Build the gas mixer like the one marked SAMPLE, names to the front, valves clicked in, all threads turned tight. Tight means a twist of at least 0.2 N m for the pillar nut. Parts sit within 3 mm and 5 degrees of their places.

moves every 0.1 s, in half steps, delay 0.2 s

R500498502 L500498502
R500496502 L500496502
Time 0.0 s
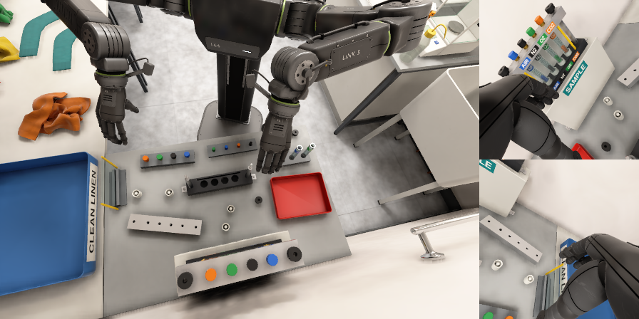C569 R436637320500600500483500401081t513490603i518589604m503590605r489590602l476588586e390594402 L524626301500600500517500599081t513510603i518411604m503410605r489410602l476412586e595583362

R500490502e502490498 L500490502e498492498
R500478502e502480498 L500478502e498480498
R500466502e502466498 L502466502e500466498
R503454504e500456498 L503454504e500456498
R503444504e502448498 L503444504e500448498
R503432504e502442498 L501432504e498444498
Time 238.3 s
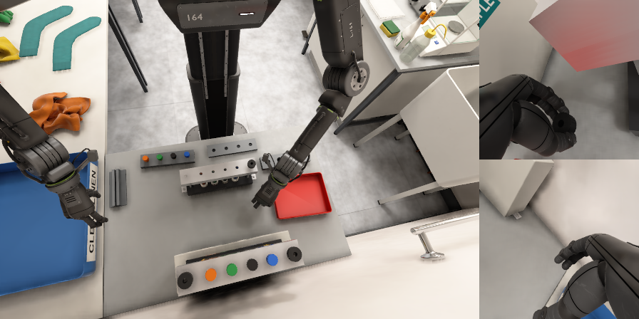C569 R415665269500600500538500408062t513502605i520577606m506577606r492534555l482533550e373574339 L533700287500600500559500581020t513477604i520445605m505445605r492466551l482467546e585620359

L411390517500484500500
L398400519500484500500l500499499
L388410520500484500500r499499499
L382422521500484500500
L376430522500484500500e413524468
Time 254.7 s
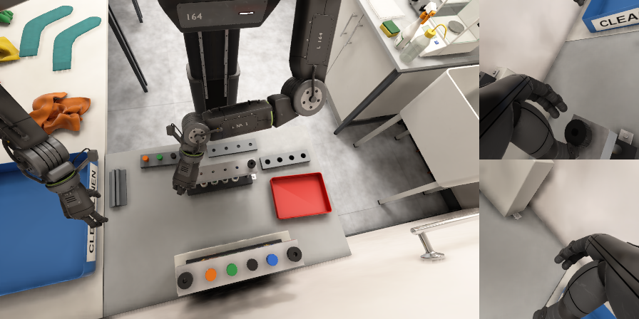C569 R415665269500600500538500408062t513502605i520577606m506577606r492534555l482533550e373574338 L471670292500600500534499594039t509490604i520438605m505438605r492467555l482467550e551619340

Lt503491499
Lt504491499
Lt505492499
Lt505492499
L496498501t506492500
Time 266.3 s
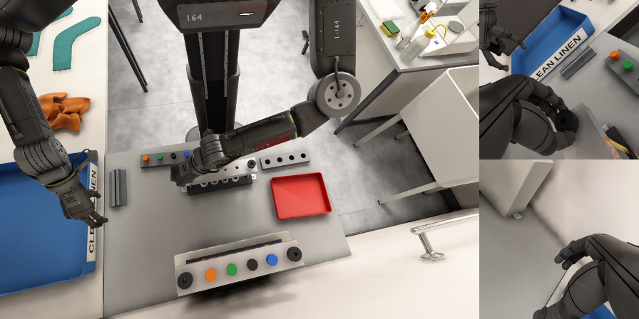C569 R415665269500600500538500408062t513502605i520577606m506577606r492534555l482533550e376597355 L471671296500600500597500525017t512476604i520443605m505448605r491464547l482465543e559600325

hold
R511502523500498500500t500504500i500496500m500495500 L499494510t497492497i500506498m500502499
R524510541t500510500i500490500m500489500 Lt501500500i500501500m500501500
R542520571500494500500t500511500i500489500m500488500 L499490510t500501500i500499500m500499500
R555528591500492500500t500510500i500490500m500495500 L501486510500500500500t500501500i500498500m500498500
R568536610500492500500t500503500i500495500m500495500 L503470508500496500500t500501500i500498500m500498500
R575538619500490500500t500503500i500497500 L511454505500490500500t500502500i500497500m500498499
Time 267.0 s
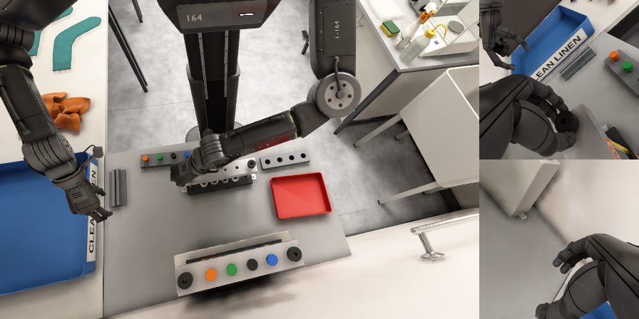C569 R417667274500600500539500408045t513510605i520568606m506567606r492534555l482533550e376598358 L470670296500600500597500524021t513478604i520442606m504447605r491464547l482465543e559600325

R578542624500490500500t500501499i499498499m500498499 L538450501500476500500t500506500i500495500m501493499r500502502l500500502
R578542624500490500500t501510498i499494499m499495498r500500499l500500499 L570456498500464500500t500505500i500497500r500502503l500501503
R578542624500490500500t500502500i500498500m500498500r500499500l500499500 L602474496500454500500i500499500m501495500r500502506l500501505
R578542624500490500500t501510498i500495499m500495499r500500499l500500499 L619488495500450500500l501501504
R578542622500490500500t499497501i500503501m500502501r500500501l500500501 L627500496500448500500l500500502
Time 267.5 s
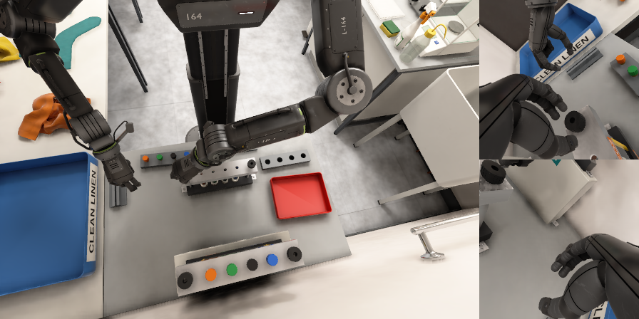C569 R431675297500600500545500411032t513517604i520561605m505562605r492534555l482533550e379605374 L475663297500600500594500534032t513482604i520437606m505439605r491465549l482466544e566599326

R573542617500490500500 L627504496500448500500r500500502l500500501
R563548600500490500500 L627506496500448500500r500500502l500500501e586506567
R550554580i500501500 L626506494500448500500
R531556550500494500500t500499500 L628506494500448498500
R518552528 L628508494500448498500l501500501
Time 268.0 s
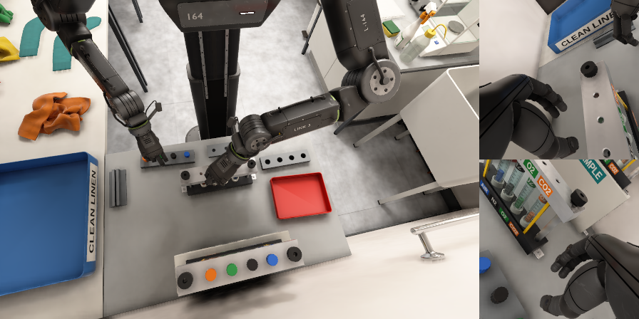C569 R446684320499600500551500414032t512517605i520562606m505562605r492534555l482533550e389611392 L499662296499600500576501565034t513483604i520437606m506437605r491466554l481467548e585601338

R508536511 L628506494500450498500
L627508496500448500500
L627506496500448500500
L627506496500448500500e549484560
L627506496500448498500
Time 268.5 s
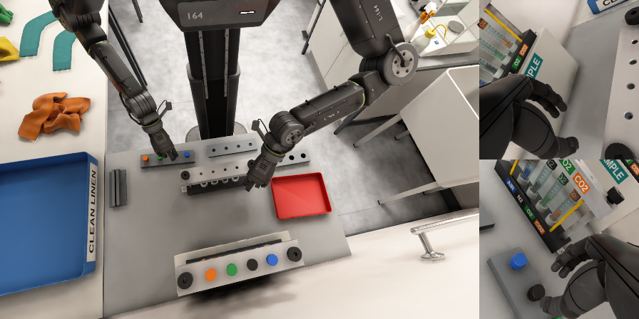C569 R451693326499600500554500416033t512517605i520562606m505562605r492534555l482533550e395615396 L525663294500600500548500587034t513484604i520437606m506437605r491466555l482467550e599601352

L624506494500450498500
L617506496500452500500
L607504497500456500500
L589502498500464500500
L568502498500472498500
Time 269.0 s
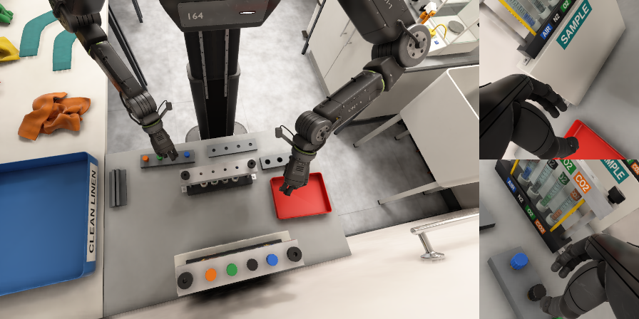C569 R451693326499600500554500416033t512517605i520562606m505562605r492534555l482533550e394615396 L550665293499600500515500599034t513484604i520437606m506437605r491466555l482467550e608598364

L542502498500482498500
L520500499
hold
hold
hold
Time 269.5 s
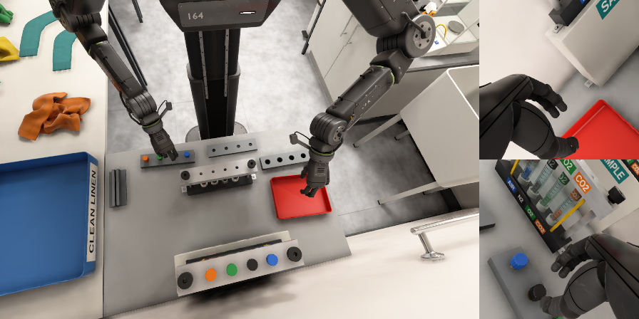C569 R451693326499600500553500416033t512517605i520562606m505562605r492534555l482533550e394615396 L563665292500600500496500600034t513484604i520437606m506437605r491466555l482467550e610597368

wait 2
R498500502 L496500503
hold
R496500501
hold
L498498502
hold
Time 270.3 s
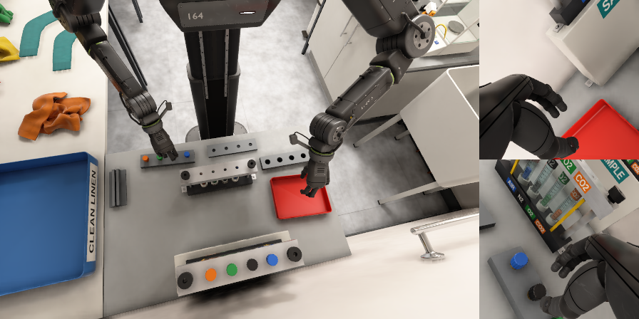C569 R450693326499600500553500416033t512517605i520562606m505562605r492534555l482533550e394615396 L563666292500600500496500600034t513484604i520437606m506437605r491466555l482467550e610597368

hold
R501514504t500502500i500498500m500499500
R501530504502500498500t501507499i500496499m500497499r500500499l500500499
R501544504t500503500i500497500m500498500r499500500
R498550502t500504499i500497499m500498499
R498544502t500510498i500495499m500495499r500500499l501500499
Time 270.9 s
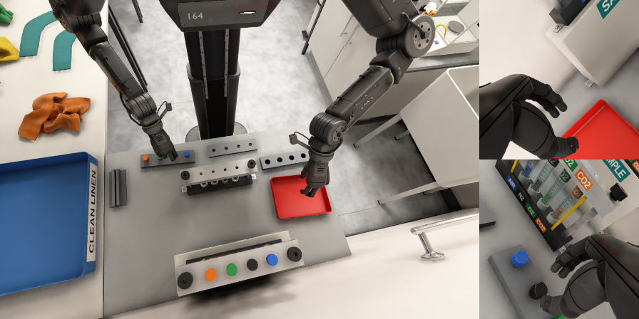C569 R450695326500600500553500416029t513519604i520560605m505561605r492534555l482533550e395615395 L563665292500600500496500600034t513484604i520437606m506437605r491466555l482467550e610597368

R498534502t500501500i500499500m500499500r501500500l501500500
R500520502t501507499i500497500m500497500r500500499l500500499
Rt500494501i500503501m500501501r500500501l500500501
Rt500495501
Rt499494501
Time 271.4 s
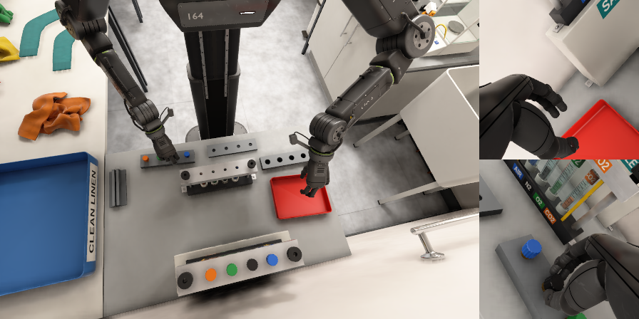C569 R450703327500600501554500416019t513525604i520556605m505557605r492534555l482533549e397618393 L563665292500600500496500600034t513484604i520437606m506437605r491466555l482467550e610597368

Rt500498500i500501500
hold
Rt500506500i500494500m500495500
Rt500505500
Ri500494500m500495500
Rt500499500i500494500
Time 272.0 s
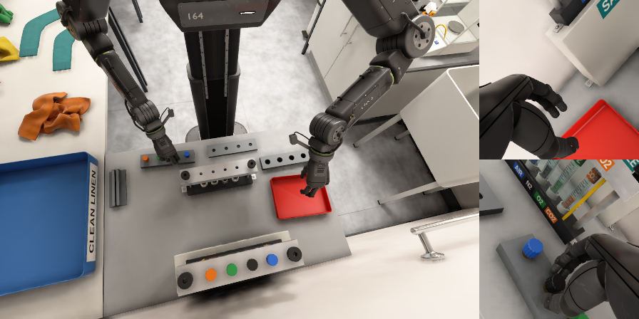C569 R450704327500600501553500416023t513522604i520557606m505557605r492534556l482533550e398619393 L563665292500600500496500600034t513484604i520437606m506437605r491466555l482467550e610597368

Ri500494500m500500499
Rt501507498i500497498m500497498r500500499l500500499
Rt501516496i499495498m500494498r500500497l500500498
Rt501513497i499497498m500495499l501500498
R498488502t501513496i499495498m500494498l501500498
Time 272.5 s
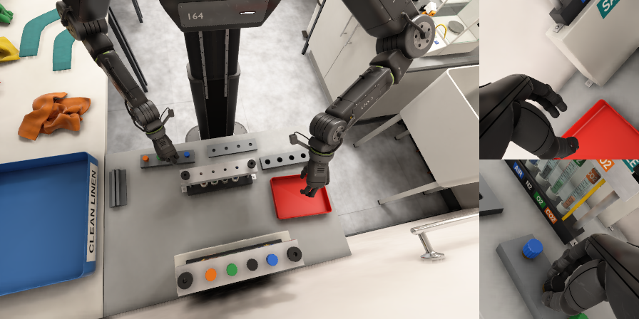C569 R451704326500600501553500416016t513523604i520550606m505553605r492534555l482533550e398619393 L563665292500600500496500600034t513484604i520437606m506437605r491466555l482467550e610597368

R498470502i499493497r500500498l501500498
R506444499500498500500m500493497r500500498
R517420494500496500500t501513496r500500498l500500498
R536404485498492500500m499493497r500500498l500500498
R559398475498492500500t502515495i498493498m499492497r500500498
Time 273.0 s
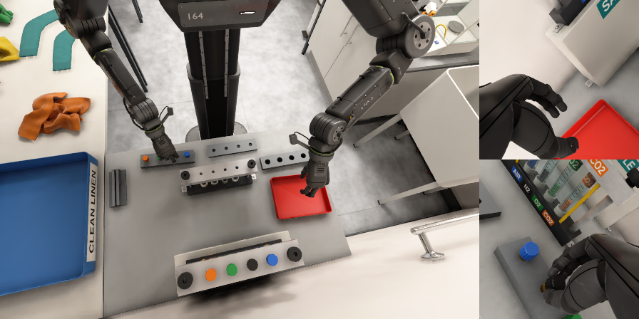C569 R450700327500600501554500416014t513526604i521551605m506553605r492534552l483533547e396617394 L563665292500600500496500600034t513484604i520437606m506437605r491466555l482467550e610597368

R576398469500490500500t502517495i498492498r500500498l500501498
R588398463500490500500t502518494i498491497m500491496r500501498
R595402460500490500500
R599408458500490500500l500501499
R605416455500490498500r499501499
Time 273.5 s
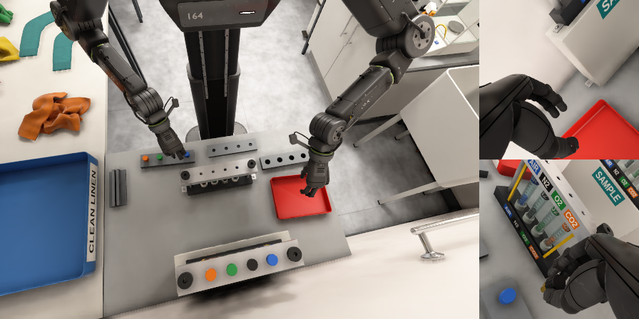C569 R462681321500600500558500419013t513526604i520551605m505553605r492534549l482534544e396619390 L563665292500600500496500600034t513484604i520437606m506437605r491466555l482467550e610597368

R609424454500490498500
R612434452500490498500
R614446451500490500500
R607464455500492500500
R594486462500492500500
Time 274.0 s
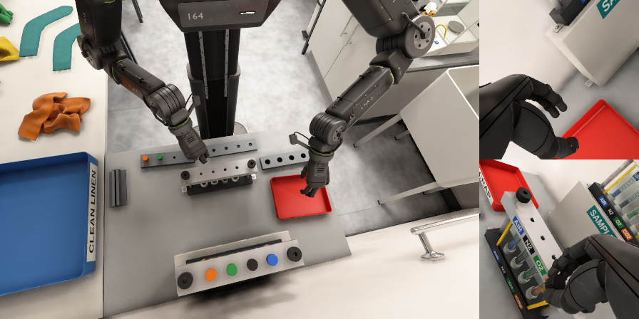C569 R483664312500600500563500423013t513526604i520551605m505552605r491535547l482535543e410631377 L563665292500600500496500600034t513484604i520437606m506437605r491466555l482467550e610597368

R569510472
R540528484498496498500
R517530494
hold
R498510502
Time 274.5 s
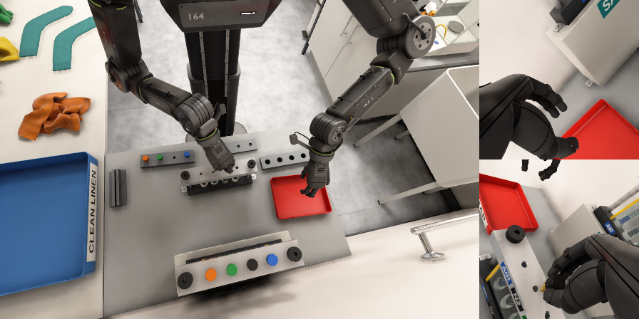C569 R501662304499600500567501426013t513526604i520551605m505552605r491535547l482535543e427637365 L563666292500600500496500600034t513484604i520437606m506437605r491466555l482467550e610597369

hold
hold
hold
hold
hold
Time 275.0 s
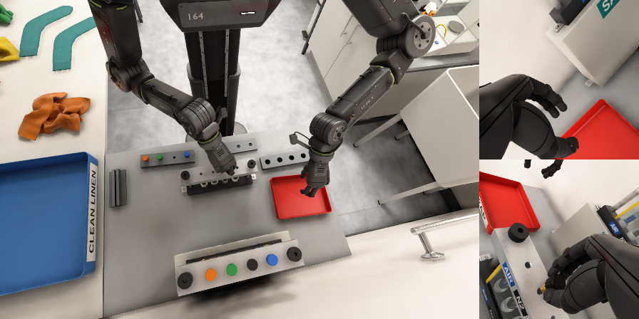C569 R501665304500600500567500426013t513526604i520551605m505552605r491535547l482535543e427637365 L563666292500600500496500600034t513484604i520437606m506437605r491466555l482467550e610597369

R496498503
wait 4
R498502502498500500500
R499504504496500501500
R499510504
R499512504
R498514502
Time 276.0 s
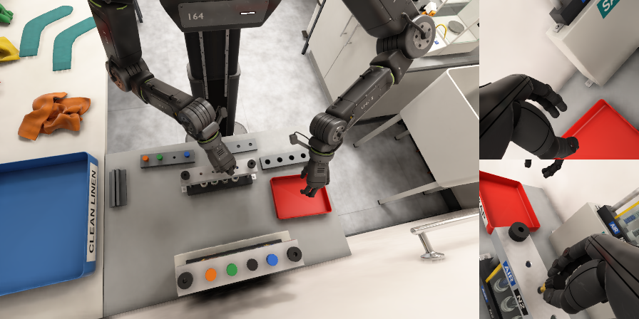C569 R501665304500600499567499426013t513526604i520551605m505552605r491535547l482535543e427637366 L563666292500600500496500600034t513484604i520437606m506437605r491466555l482467550e610597369

R496514501
R496512501
Rt503518494m499490496r500501499
hold
hold
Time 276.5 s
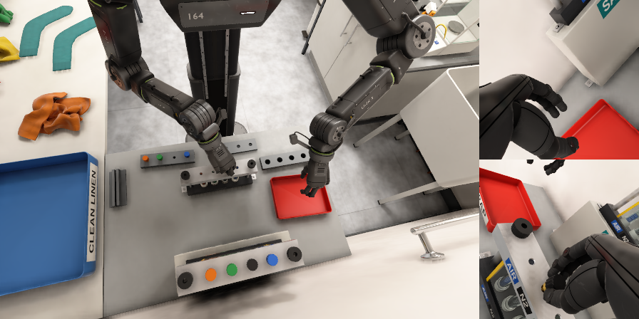C569 R501668304500600498567498426013t513526604i520551605m505552604r491535547l482535543e426637367 L563665292500600500496500600034t513484604i520437606m506437605r491466555l482467550e610597369

R498508502t503521492i498490496m500489495
R498510500t503526489i497487495m500487494
R498516502t503527488
R498520500
R496522503
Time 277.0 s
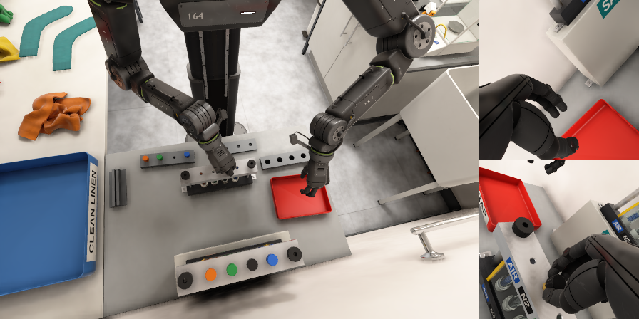C569 R501668304500600498567498426012t514526604i520550605m504551604r491536547l482535543e426637367 L563666292500600500496500600034t513484604i520437606m506437605r491466555l482467550e610597369

R496526501
R496528501
R496530501
hold
hold
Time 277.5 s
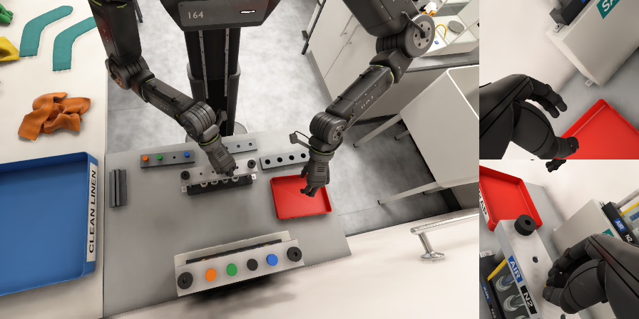C569 R501671304500600497567498426011t515527604i519551605m504551604r491536547l482535543e426637367 L563665292500600500496500600034t513484604i520437606m506437605r491466555l482467550e610597368

R496508503
R496498503
R496496503
hold
hold
hold
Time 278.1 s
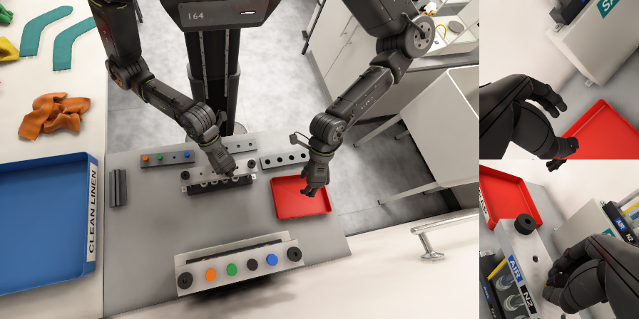C569 R501670304500600498567498426011t515527604i519551605m504551604r491536547l482535543e426637367 L563666292500600500496500600034t513484604i520437606m506437605r491466555l482467550e610597368

hold
hold
R498498502t500513496i499493498m501493498 L503498490
R498496502t500499500i500499500m500499500 L509498477
R498492502i500501500m500501500 L515498464
R498488502t500499500i500501500m500501500 L518496457
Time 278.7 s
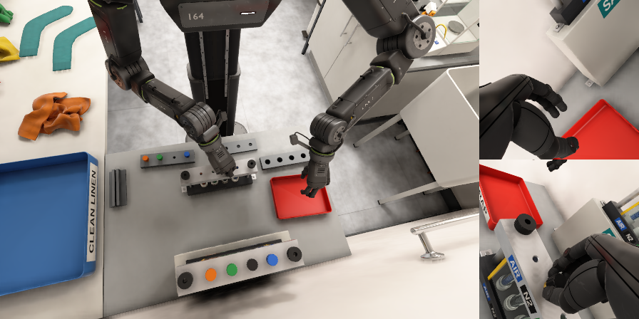C569 R501670304500600498567499426012t515527604i520552606m504552605r491536547l482535543e426637367 L564666291500600500496500600034t513484604i520437606m506437605r491466555l482467550e610597368

R496474503t500499499i499502499m500502499 L519496461e494492475
R493458505t500498499i499502499m500502499 L514496470
R474450516500502500500t499492500i500509499m500509499r500499503l500500502 L509498480
R450454531500506500500t498492501i500510500m501509501l500499503 L503498492
R420476550502508500500i500506500m501505501r500498506l500499505
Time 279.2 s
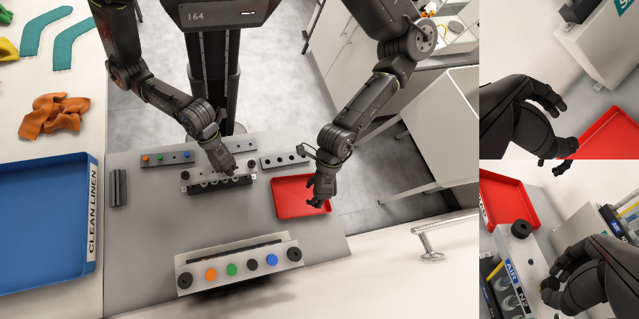C569 R501666305500600498567499426019t515524603i519555605m503556604r491536547l482535543e426637367 L567665284500600500496500600034t513484604i520437606m506437605r491466555l482467550e609596364

R402504562502510500500m501500501l500499504
R392532566502510500500t499499500i500499500m501499500r500500503l500500502
R394554566502512500500r500500502l500500501
R400572563502512500500r500500502l501500501
R407582560502512500500
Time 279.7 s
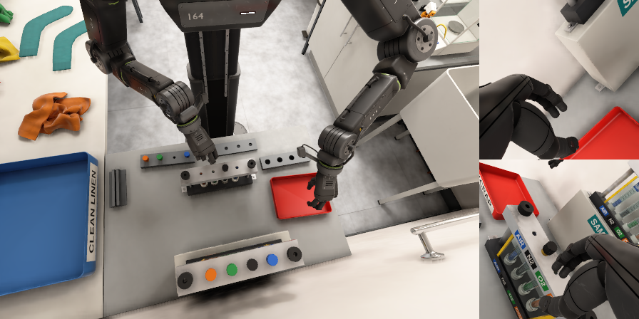C569 R484664315500600499563499422033t513517604i519563605m505562605r492534553l481534548e413632377 L567665283500600500496500600034t513484604i520437606m506437605r491466555l482467550e609596364

R417588554500510502500
R424590549500510502500l500500501
R441586539500508502500
R456580529502508500500l500499501
R474568518
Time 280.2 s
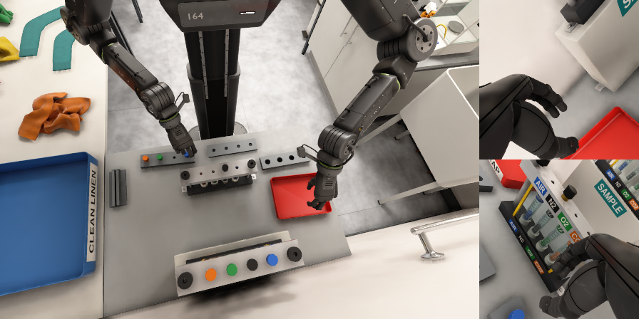C569 R467681326500600500557500418033t513517604i519562605m505562605r492534555l482533550e399621392 L567665283500600500496500600034t513484604i520437606m506437605r491466555l482467550e609596363

R487554510
R495534505
hold
hold
hold
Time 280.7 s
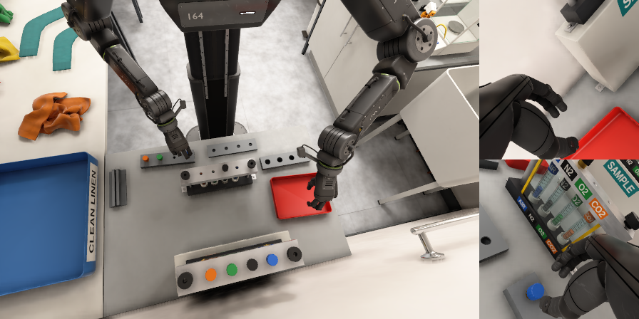C569 R463693328500600501554500416033t513517604i519562605m505562605r492534555l482532550e400620395 L567665283500600500496500600034t513484604i520437606m506437605r491466555l482467550e609596363

hold
hold
hold
R502500500
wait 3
R498514502t500502500i501498500m500498500
R498530502498502500500t500504500i501496500m500496500
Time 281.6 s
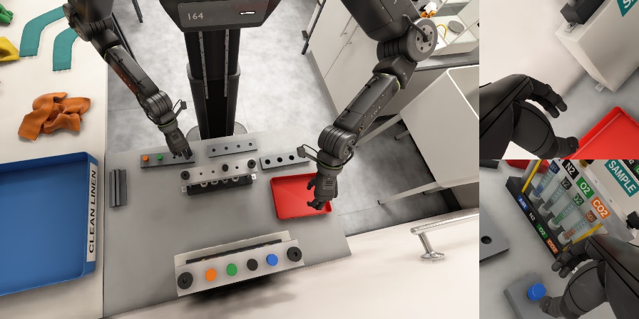C569 R463693328500600501554500416033t513517604i519562605m505562605r492534555l482532550e401620395 L567665283500600500496500600034t513484604i520437606m506437605r491466555l482467550e609596363

R499544504t499500500i500501500m501500500
R499550504t500505500i499498500m500498500l500500499
R499544504t500501500i500498500l501500500
R498534502t500504500m500497500
R500520502t501511497i500494499m500494498r500500498l500501498
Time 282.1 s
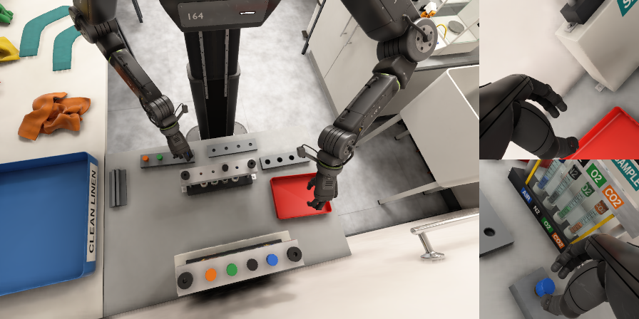C569 R463700328500600500554500416027t513520604i520560605m505560605r492534555l482532550e403622395 L567665283500600500496500600034t513484604i520437606m506437605r491466555l482467550e609596363

Rt500502500i500499500m500499500r500500501l500501500
Rt500497501m500501501r500500501
Rt499493501i500502500m500503501l500500501
R498500500t500496500i500501500
hold
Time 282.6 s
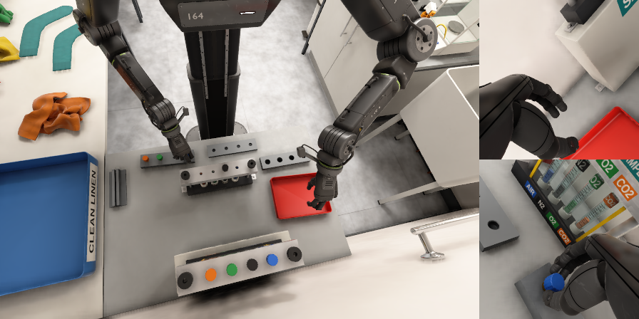C569 R463704328500600500554500416022t513523604i520557605m505557605r492534556l482533550e405623395 L567665283500600500496500600034t513484604i520437606m506437605r491466555l482467550e609596363

hold
Rt500502500i500499500m500497500
Rt500504500i500497500m500495500
Rm500495500
Rt500503500i500496500m500495500
Rt500503501m500495500
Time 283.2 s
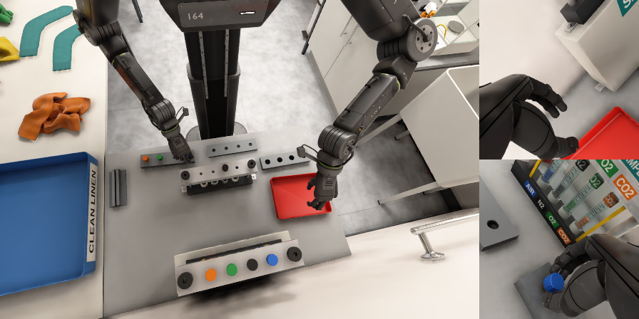C569 R463704328500600500554500416020t513523604i520556605m505555605r492534556l482533550e405623395 L567665283500600500496500600034t513484604i520437606m506437605r491466555l482467550e609596363

Rt500501501i500496501m500495500
Rt500498500i500496500m500500499
Rt500503499i499500500m500498499
Rt501511497i499498499m500495498r500500499
Rt501517495i499495498m499492497r500500497l500500498
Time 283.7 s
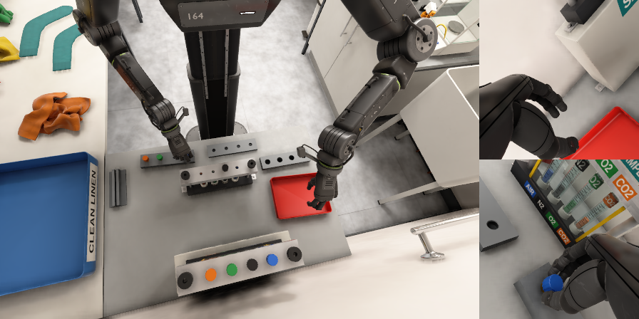C569 R463704328500600500554500416017t513522605i520552606m505552605r492534556l482533550e405623395 L567665283500600500496500600034t513484604i520437606m506437605r491466555l482467550e609596363

R500496502i499494498l501500498
R500480502i499493498
R500456502t501514496r500500498l501501498
R504424499500498500500r500500498
R510398497500494500500r500500498l500500498
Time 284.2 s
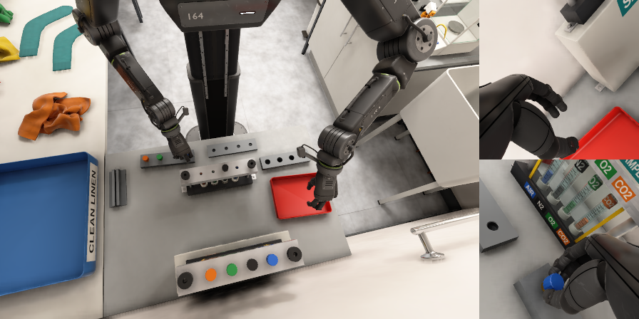C569 R463702328500600500554500416014t513525604i520553605m505551605r492534553l482533548e405623395 L567665283500600500496500600034t513484604i520437606m506437605r491466555l482467550e609596363

R525380490500492500500t501515496m500492497r500500498l500500498
R540372482500492500500t501516495i499492497m500491496r500500498
R559376473500490500500t501518494i499491497m500490496r500500498l500500498
R576384467500490500500t501519493i499490496r500501498
R591398461500490500500l500501498
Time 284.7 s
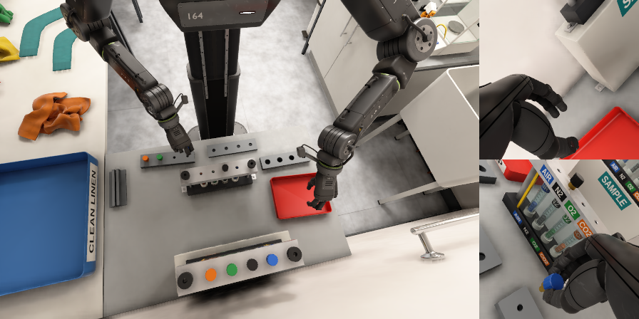C569 R467681326500600500557500418013t513526604i520552605m505551605r492534550l482534545e400620394 L567665283500600500496500600034t513484604i520437606m506437605r491466555l482467550e609596363

R603410455500490500500i498491497r500501499
R612424450500490498500
R620438447500490498500
R623456444500490498500t501516495i499492497m500491496r500501499
R621474444500490500500t501514496i499493498m500492497e611536403
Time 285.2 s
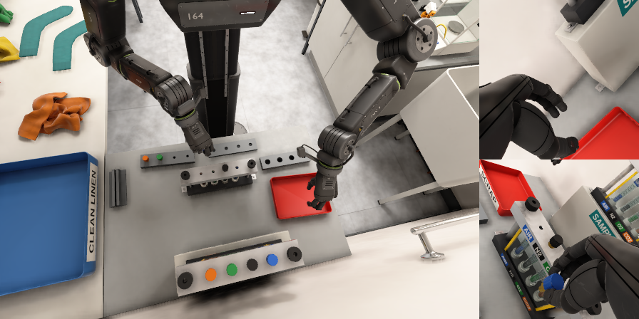C569 R486663317500600500562500422013t512526604i520552605m505551606r492535548l482535543e411630383 L567665283500600500496500600034t513484604i520437606m506437605r491466555l482467550e609596363

R606496453500492500500t501516495i499492497m500491496e584520407
R585516462500494500500t502518494i499491497m499490496e550506414
R555532476500496498500t502519493m499490495e517498433
R526538486e496496460
R507532495500498498500
